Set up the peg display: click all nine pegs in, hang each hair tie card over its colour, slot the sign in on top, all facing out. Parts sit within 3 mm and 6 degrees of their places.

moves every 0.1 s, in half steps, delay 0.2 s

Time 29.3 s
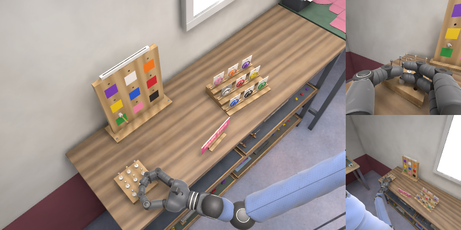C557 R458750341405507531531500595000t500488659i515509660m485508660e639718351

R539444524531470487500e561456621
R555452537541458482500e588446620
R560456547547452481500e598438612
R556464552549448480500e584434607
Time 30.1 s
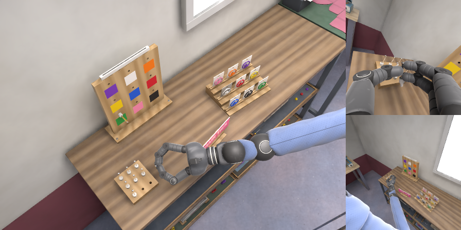C557 R475734356404526486475448582000t500488659i515509660m485508660e663697392

R516490566545452480500
R507490565543454479500
R502494562542456480500
R494494563542456480500
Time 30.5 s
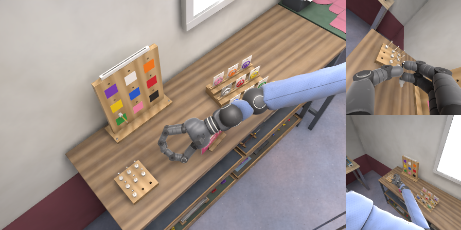C557 R479733369417546469445432548000t500488659i515509660m485508660e657677417

R488498564541458479500
R483498565541458479500
R477500566541458479500
R469500568542458480500e387452532
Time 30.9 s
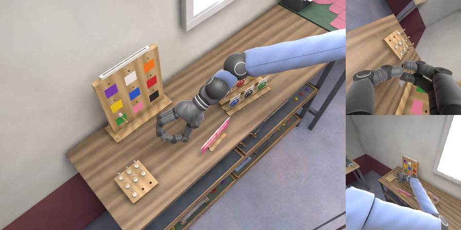C557 R477734382434565463428432508000t500488659i515509660m485508660e641663431

R464502568542460480500e381474512
R457506567543460479500e370474504
R449506569543458479500e359454506
R448504564538462482500e365436511
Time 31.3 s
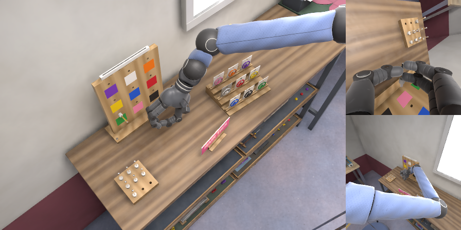C557 R471736397454583468423445468000t500488659i515509660m485508660e618656435

R457504550532472485500e390440506
R470500533524480490500
R482496519514488493500
R494496506508494496500
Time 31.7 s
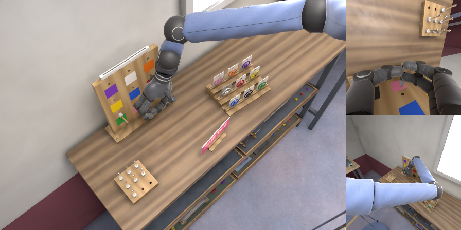C557 R462738408468592479429462441000t500488659i515509660m485508660e597645436

hold
R499498497
hold
hold
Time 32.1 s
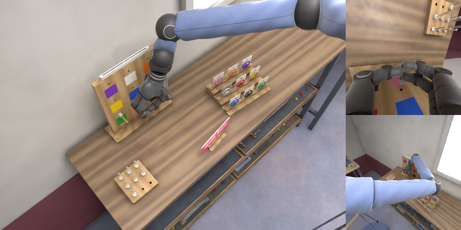C557 R461737410470594481430465438000t500488659i515509660m485508660e594644436

hold
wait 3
R497498505i500489493m500491495
R492500509503498499500
R489502509
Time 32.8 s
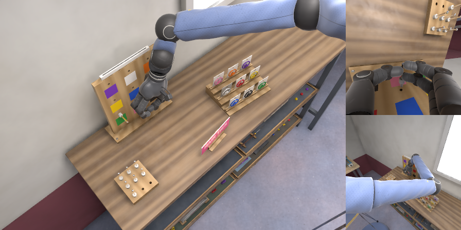C557 R461738410471594481430465438000t500488659i515509660m485508660e593644436

R489502505
R491502506
R492502504
R493502503
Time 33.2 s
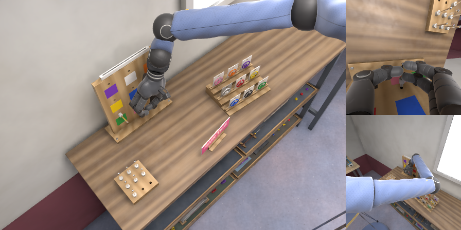C557 R459739412471594482430466437000t500488659i515509660m485508660e591644435

R493500503
R492496504
R492496509
R489496512
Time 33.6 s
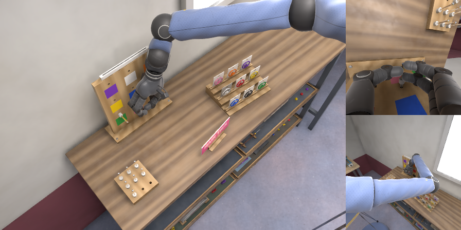C557 R457739413471594482430466437000t500488659i515509660m485508660e589644434

R486494514
R486494514
R483492518i500490494m500490494
R484494516
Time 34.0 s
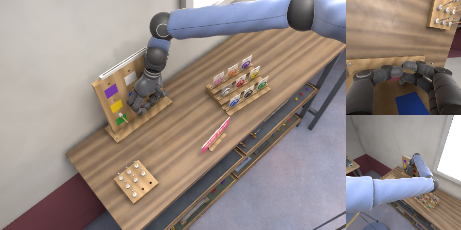C557 R456739414471594482431466436000t500488659i515509660m485508660e588643434

hold
hold
R499492502
R505490496
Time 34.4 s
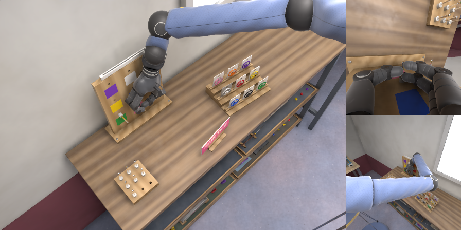C557 R455739416471594482431466436000t500488659i515509660m485508660e587643434

hold
R505492496
hold
hold
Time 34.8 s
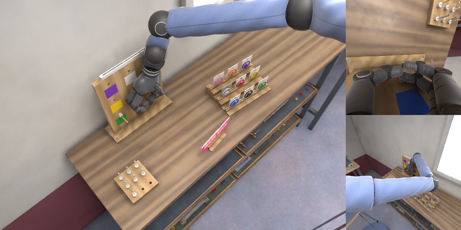C557 R455739416471594482430466437000t500488659i515509660m485508661e588643434

hold
Rt500506497i500495498m500495497
R502494497t500500499i500499500m500499500
Rt500498500i500502500m500502500
R503492495t500497500i500503500m500503500
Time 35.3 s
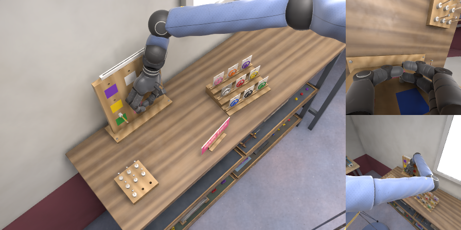C557 R455738416471594482430466437000t500488659i515509660m485508661e588642434

R509484494t500496500i500505500m500505500
R516472491499502502500t500494500i500508500m500509500
R526460479488512507500i500506500
R534454460476524510500m500505499
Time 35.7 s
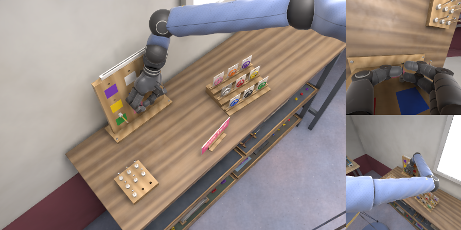C557 R457736415471594482430466437005t500485659i515513660m485512661e590642436

R534458439461538515500
R527466424451548520500e614546502
R518476416443554524500e625532507
R510482413441558527500e621516509
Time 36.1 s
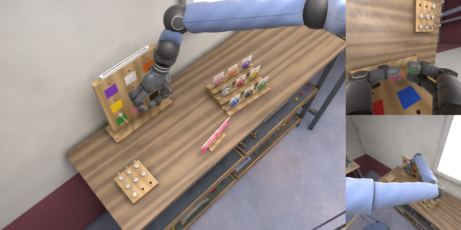C557 R462728406459586471423450460014t500481659i515517660m485518660e609649437

R509490419443554527500e606512504
R505494428447548525500e588522492
R503498435451544522500e578552470
R505504436454544522500e574578451
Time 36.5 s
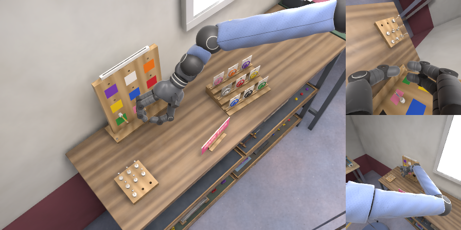C557 R464724389433564463428432514015t500481659i515518660m485518660e630652438

R504506437456544523500e569590438
R502506439456546523500
R501510441456546523500
R503512442457546521500
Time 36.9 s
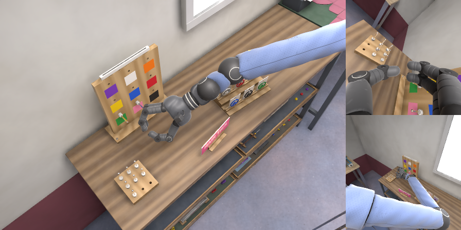C557 R464725377414542470448435556015t500481659i515518660m485518660e643668427

R501516441455546520500
R502520439454546522500e527610374
R504524440454548522500e520612356
R506528441454550522500e511612336
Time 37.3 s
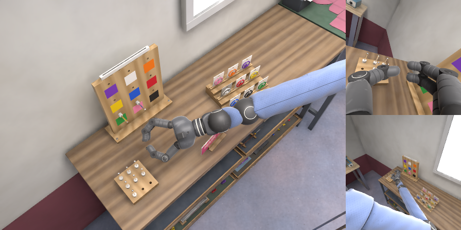C557 R464726366403523489479454586015t500481659i515518660m485518660e650690406

R505532446454550522500e504604326
R508536452461544519500
R508536467468536515500
R507530478479526510500
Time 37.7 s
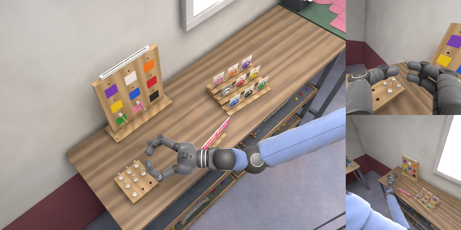C557 R465732355402510516514485598015t500481659i515518660m485518660e652710373

R506522487488516507500
R503512495495508504500
R502504497
R501498496500502500500
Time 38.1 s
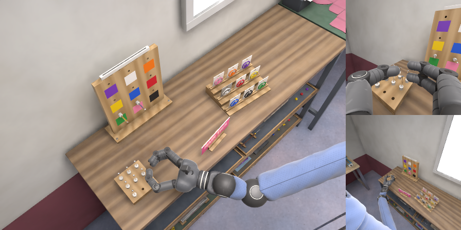C557 R466738352405507529529500596015t500481659i515518660m485518660e651715359

hold
hold
hold
hold
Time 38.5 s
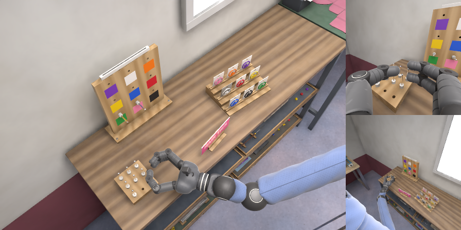C557 R466738352405507530530500595015t500481659i515518660m485518660e651716358

hold
R498510499
R498526499
R493542500e488502497
R487550501e481502497
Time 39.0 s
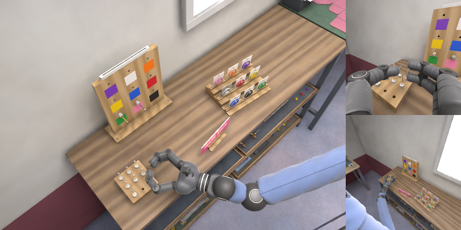C557 R466740352405507530530500595015t500481659i515518660m485518660e651716358

R477548506
R470540509501500498500
R467524509
R474510507
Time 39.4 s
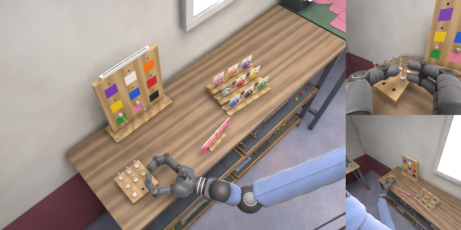C557 R462750353405506530530500595015t500481659i515518660m485518660e645717356

R486500503
hold
hold
hold
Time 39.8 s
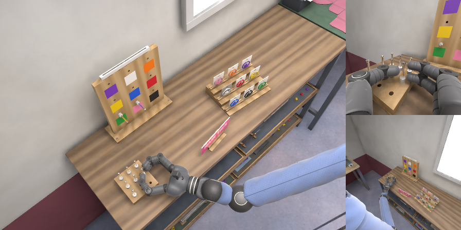C557 R458752354405507530530500595015t500481659i515518660m485518660e642717355

hold
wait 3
Rt500507500i500495500m500495500
hold
R498498499i500495500m500495500
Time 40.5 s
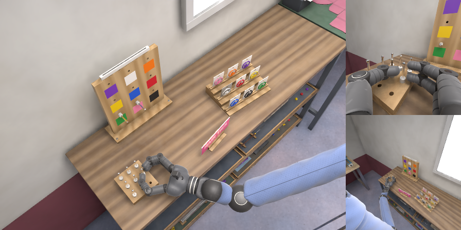C557 R458752354405507530530500595012t500482659i515517660m485517660e642717355

Rt500504500i500495500m500495500
Rt500503500i500495500m500495500
Rt500501500i500495500m500495500
Rt500501498i500498498m500499499
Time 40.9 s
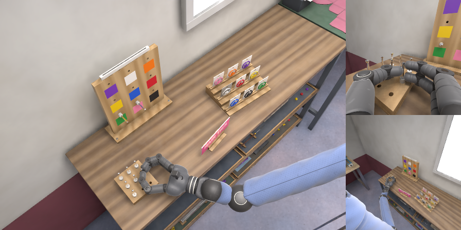C557 R458752355405507530530500595000t500488659i515511661m485511660e641717355

Rt500503497i500498498m500500499
Rt500505497i500497498m500498499
Rm500497499
hold
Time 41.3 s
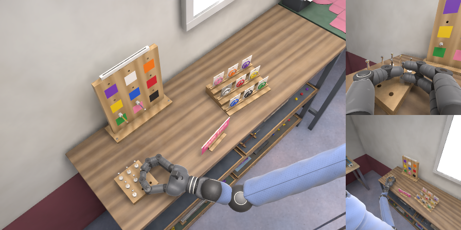C557 R458752354405507530530500595000t500489659i515510660m485509660e641717355

Rt500505497i500495498
Rt500506497m500496498
hold
Rt500507496i500494497
Rm500495498
